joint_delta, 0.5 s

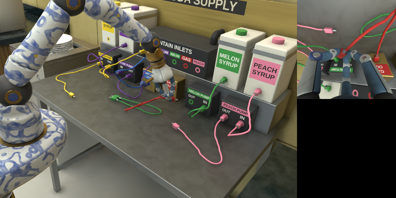R joints 25 31 4 95 -15 34 -56, 582 -239 109, 28 -23 -93, 70 71 4, 8, tips 0 -26 146, 6 2 146, -4 2 147. Torso joints 475. Base. Camera -230 -817 648, 66 57 -49, 67 -74 4

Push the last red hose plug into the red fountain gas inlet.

R711505764489574457037519t500526487i468483470m534481467 B500500500
